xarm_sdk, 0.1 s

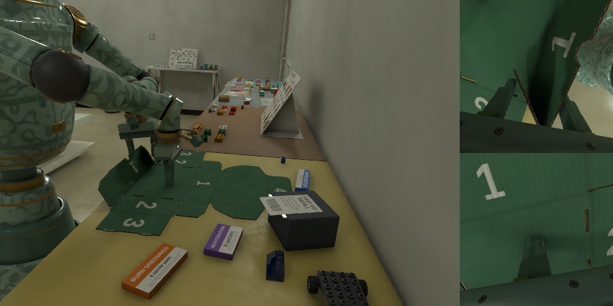R 484 -35 795, 1 -1 -100, 0 -100 1, 0. L 375 71 818, 15 2 -99, -99 -5 -15, 60. Base. Camera 717 -823 1176, -8 94 -33, 99 10 5
right.set_servo_cartesian([484.1, -35.3, 794.9, 179.5, -0.4, 0.0])
right.set_gripper_position(0)
left.set_servo_cartesian([374.9, 71.2, 818.4, -171.5, 0.5, -87.3])
left.set_gripper_position(465)
base.move(0.0, 0.0, 0.0)

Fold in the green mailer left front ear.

right.set_servo_cartesian([481.8, -35.9, 798.9, 179.4, 0.2, 0.0])
right.set_gripper_position(3)
left.set_servo_cartesian([375.3, 71.3, 817.8, -171.6, 0.5, -87.3])
left.set_gripper_position(464)
base.move(0.0, 0.1, 0.0)
